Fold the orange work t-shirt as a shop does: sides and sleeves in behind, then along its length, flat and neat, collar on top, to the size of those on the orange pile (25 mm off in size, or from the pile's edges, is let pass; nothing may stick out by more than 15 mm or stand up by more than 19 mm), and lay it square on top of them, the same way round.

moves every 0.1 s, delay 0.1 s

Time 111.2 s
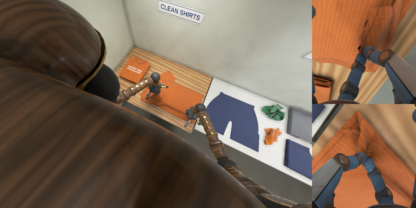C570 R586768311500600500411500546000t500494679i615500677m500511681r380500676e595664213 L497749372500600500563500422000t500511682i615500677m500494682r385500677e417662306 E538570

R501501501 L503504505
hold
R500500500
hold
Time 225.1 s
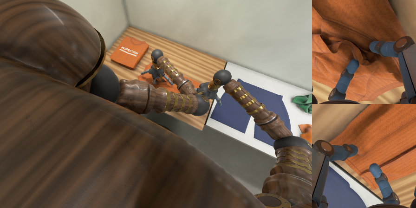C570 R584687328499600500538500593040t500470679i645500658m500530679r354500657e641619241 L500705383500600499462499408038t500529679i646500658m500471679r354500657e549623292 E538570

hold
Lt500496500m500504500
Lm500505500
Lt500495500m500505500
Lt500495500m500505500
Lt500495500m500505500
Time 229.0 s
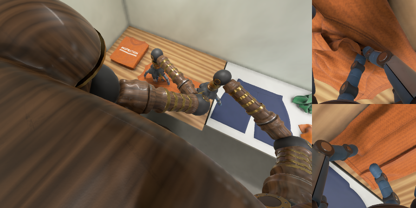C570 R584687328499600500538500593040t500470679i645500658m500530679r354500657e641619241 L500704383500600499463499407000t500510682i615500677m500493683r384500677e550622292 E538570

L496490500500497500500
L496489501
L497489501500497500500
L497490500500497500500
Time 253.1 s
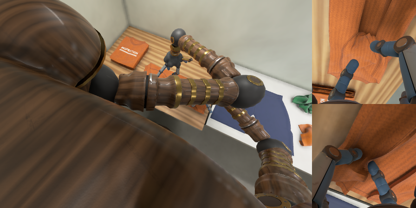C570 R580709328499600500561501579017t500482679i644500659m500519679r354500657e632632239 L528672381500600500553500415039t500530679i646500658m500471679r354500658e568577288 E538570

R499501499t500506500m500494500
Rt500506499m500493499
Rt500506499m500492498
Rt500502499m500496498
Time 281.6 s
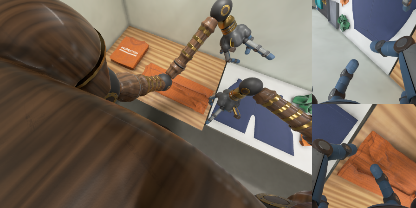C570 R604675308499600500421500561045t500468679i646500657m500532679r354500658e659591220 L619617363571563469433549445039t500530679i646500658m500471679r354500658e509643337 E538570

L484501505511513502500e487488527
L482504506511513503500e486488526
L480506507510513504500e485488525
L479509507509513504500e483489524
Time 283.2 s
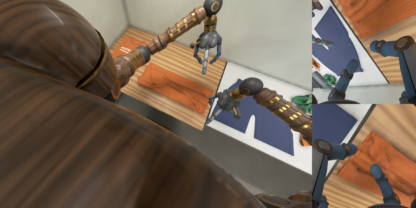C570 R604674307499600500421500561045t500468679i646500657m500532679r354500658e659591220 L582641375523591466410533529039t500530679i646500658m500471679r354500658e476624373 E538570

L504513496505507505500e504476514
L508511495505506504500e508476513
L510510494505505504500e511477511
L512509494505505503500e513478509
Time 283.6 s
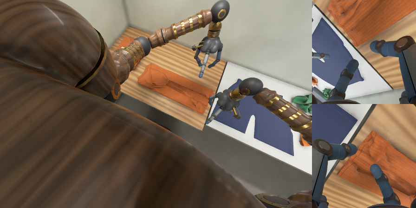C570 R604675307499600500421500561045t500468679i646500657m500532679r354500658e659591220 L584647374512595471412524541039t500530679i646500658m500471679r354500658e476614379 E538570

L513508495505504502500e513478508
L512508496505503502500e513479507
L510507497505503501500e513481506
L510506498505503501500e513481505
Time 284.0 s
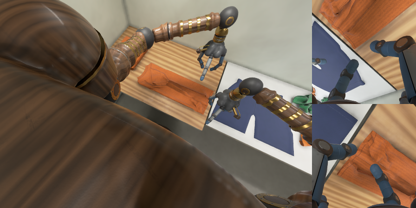C570 R604675307499600500421500561045t500468679i646500657m500532679r354500658e659591220 L589652372507597478414517548039t500530679i646500658m500471679r354500658e481605383 E538570

L509506499505503501500e514481504
L508506500505502501500e513483503
L507505501505502501500e512484502
L507504501505502501500e512483502
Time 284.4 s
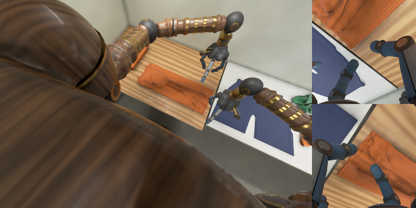C570 R604674307499600500421500561045t500468679i646500657m500532679r354500658e659591220 L593655372503599485416511552039t500530679i646500658m500471679r354500658e486597385 E538570

L505504501504502501500e512486501
L505504502504502500500e510488501
L504503503504501500500e509487501
L503503503503501500500e510489500
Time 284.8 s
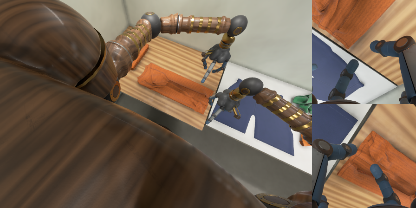C570 R604674307499600500421500561045t500468679i646500657m500532679r354500658e659591220 L596657374502600492417506556039t500530679i646500658m500471679r354500658e490590386 E538570

L503502503503501500500e509489500
L502502503503501500500e508491500
L502501503503501501500e508492499
L501501502e508493499
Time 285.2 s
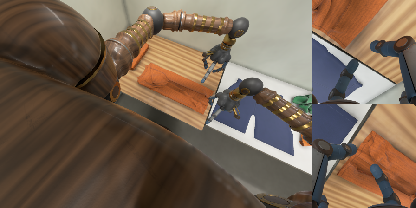C570 R604674307499600500421500561045t500468679i646500657m500532679r354500658e659591220 L598659375501600496418503557039t500530679i646500658m500471679r354500658e493585386 E538570

L501501502502501500500e506494499
L500501502e505496499
L500499502502500500500e505496499
L500499501e504498499
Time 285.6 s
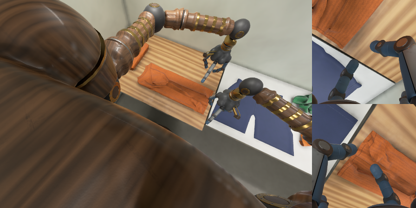C570 R604675307499600500421500561045t500468679i646500657m500532679r354500658e659591220 L599659377500600499418501558039t500530679i646500658m500471679r354500658e495582386 E538570

Le504498499
L499500500
hold
hold
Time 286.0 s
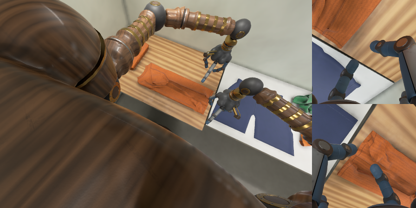C570 R604674307499600500421500561045t500468679i646500657m500532679r354500658e659591220 L599659377500600500418500558039t500530679i646500658m500471679r354500658e495580386 E538570

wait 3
B499505496
B496517487
B493533476
B492545467
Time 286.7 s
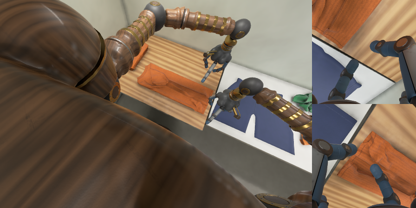C570 R603675308499600500421499561045t500468679i646500657m500532679r354500658e657591221 L599660377499600500418500558039t500530679i646500658m500471679r354500658e494581387 E538570

R494497501500499499500 B491551463
B491550464
B492543468
B494530477
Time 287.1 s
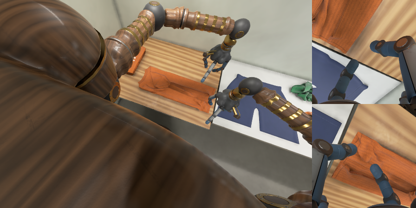C570 R604674307500600500420500560045t500468679i646500657m500532679r354500658e660591220 L599659377500600500418500558039t500530679i646500658m500471679r354500658e496581386 E538570

B497513489
hold
hold
hold
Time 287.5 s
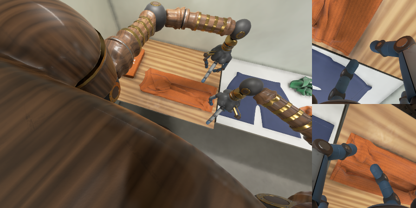C570 R605674307500600500420500560045t500468679i646500657m500532679r354500658e660591219 L600659377500600500418500558039t500530679i646500658m500471679r354500658e497581385 E538570

hold
hold
hold
hold
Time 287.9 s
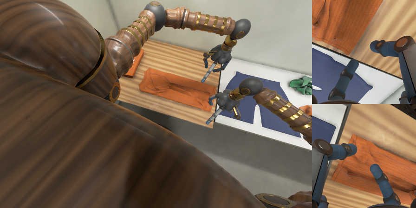C570 R603674307499600500420500560045t500468679i646500657m500532679r354500658e659591220 L599659377500600500418500558039t500530679i646500658m500471679r354500658e495580386 E538570

hold
hold
R500501500t500499500m500501500 L502501497t500502500m500498500
R501502500 L505503496t500503500m500497500
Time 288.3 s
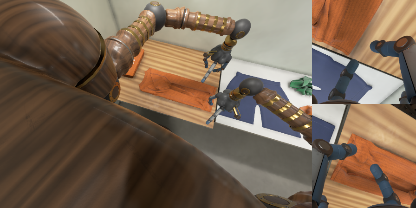C570 R604674307499600500420500560045t500468679i646500657m500532679r354500658e659591220 L599659377500600500418500558039t500530679i646500658m500471679r354500658e495581386 E538570

R502504501501500500500 L508505495
R503505501 L510506494500500501500
R504506501501500501500 L511508493
R505506501 L513508491
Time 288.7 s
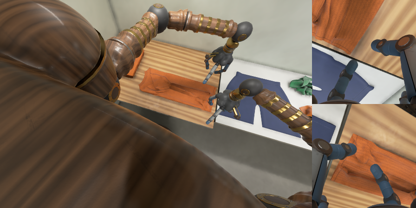C570 R605676308499600501420499560046t500467679i646500657m500533679r354500658e659592219 L603662375499600500418499558045t500532679i646500658m500468679r354500658e500582384 E538570

R505507501502499500500 L514509491
R505508502502499500500 L516510491501501501500
R505508502502500501500 L516512491e525504486
R505509502 L516514490500500501500e522503486
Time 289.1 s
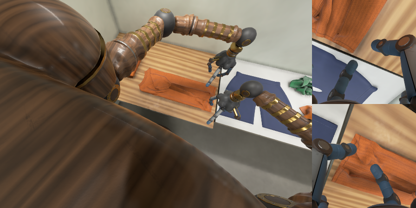C570 R608680309498600503420497560046t500467679i646500657m500533679r354500658e658594217 L610666371497600500419498558045t500533679i646500658m500468679r354500658e508584380 E538570

R505510502502500501500 L516514490
R504511502 L516515490
R504511502502500501500 L516516490501500500500
R503511503502499501500 L515517491501500501500
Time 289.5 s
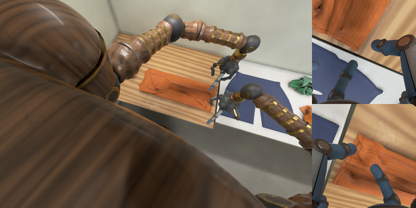C570 R610685310496600505420494560046t500467679i646500657m500533679r354500658e657596214 L618673367496600499419497558045t500533679i646500658m500468679r354500658e517586374 E538570

R503511502502499501500 L513518491
R502511502502500501500 L511519492500501500500
R501511502 L510519493500501500500
R501511502502500500500 L509520493500500501500
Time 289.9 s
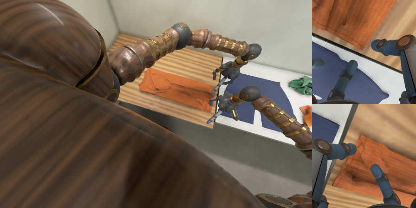C570 R612690311494600507420491559046t500467679i646500657m500533679r354500658e656599212 L624682363494600500419495559045t500533679i646500658m500468679r354500658e525590366 E538570

R500511502 L507520494
R500510501502500501500 L506519495501500500500e515506483
R499509501 L504517496
R499508501 L504516496501500500500
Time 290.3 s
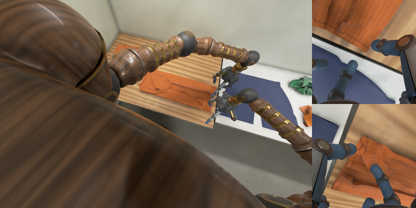C570 R613695312493599510420489558046t500467679i646500657m500533679r354500658e655603211 L628691361492600500419494559045t500533679i646500658m500468679r354500658e532594359 E538570

R499507501501499500500 L502515497
R500506501 L502513497500500500500
R500505501501500501500 L502510498500500500500
R499504501e499501500 L501508497
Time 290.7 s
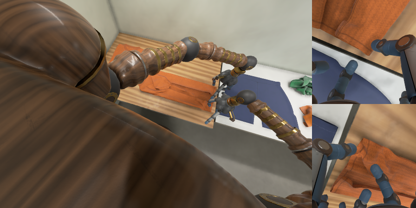C570 R613699313493599511419488558046t500467679i646500657m500533679r354500658e654605210 L630698360492600500419493559045t500533679i646500658m500468679r354500658e535597353 E538570

R498502500501500500500e500499501 L499504498
hold
hold
hold
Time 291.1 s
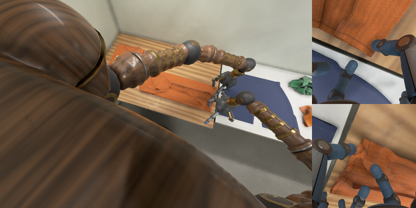C570 R613700313492599512419486557046t500467679i646500657m500533679r354500658e654605210 L631701359491600500419493559045t500533679i646500658m500468679r354500658e537598351 E538570

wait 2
L498498499
hold
L497498500
hold
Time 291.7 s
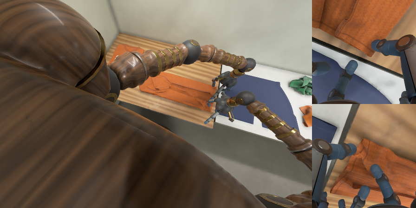C570 R613700313492599512419486558046t500467679i646500657m500533679r354500658e654605210 L631700359492600500419493559045t500533679i646500658m500468679r354500658e537598351 E538570

hold
hold
R499501499 L498501499
R499504499 L498504499
R499506500 L498506499
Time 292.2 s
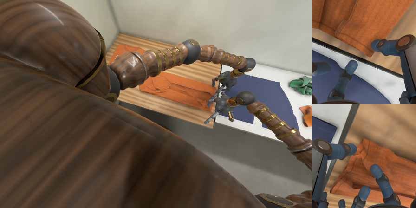C570 R613701313492599512419486557046t500467679i646500657m500533679r354500658e654605210 L631701359492600500419493559045t500533679i646500658m500468679r354500658e537598351 E538570

R499508500 L499507500
R499509500 L499508500
R499509500 L498509499
R499509500 L498508500
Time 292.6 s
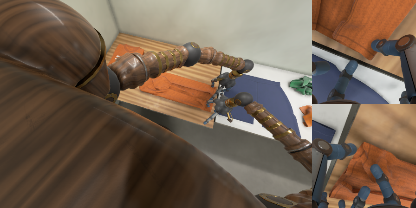C570 R613704313492599512419486557046t500467679i646500657m500533679r354500658e653607210 L631704359491600500419493559045t500533679i646500658m500468679r354500658e538600349 E538570

R498508500 L498508500
R498507499 L498506499
R499505499 L498504499
hold
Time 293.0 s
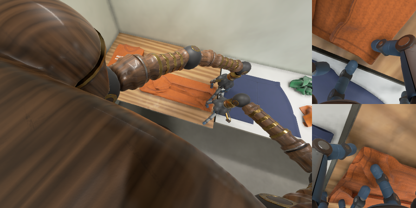C570 R613708313492599512419486557046t500467679i646500657m500533679r354500658e652609210 L631709359491600500419493559045t500533679i646500658m500468679r354500658e538602347 E538570

hold
L498500500
Rt500498501 Lm500499500
Rt500500501m500497500 Lt500498500m500502500
R498501501t500503501m500495500 L497499500t500495500m500504500
